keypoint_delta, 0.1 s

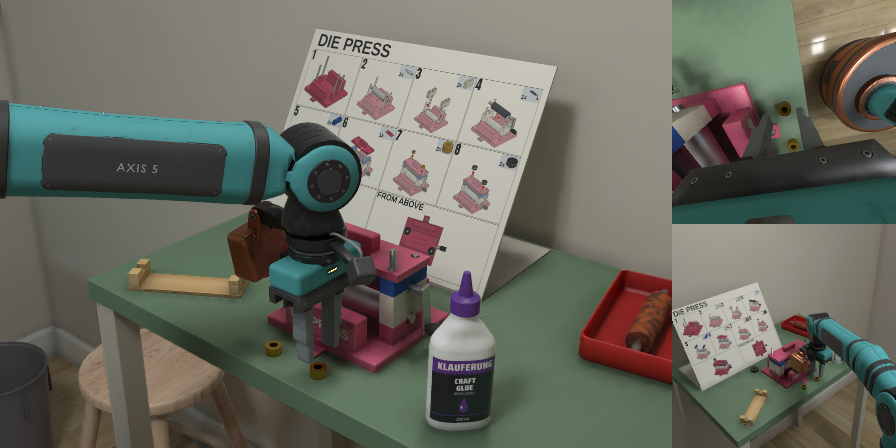R -24 533 844, 0 100 0, -65 0 -76, 34. Camera 578, 0 41 91, 100 1 0

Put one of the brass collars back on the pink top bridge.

R500509499
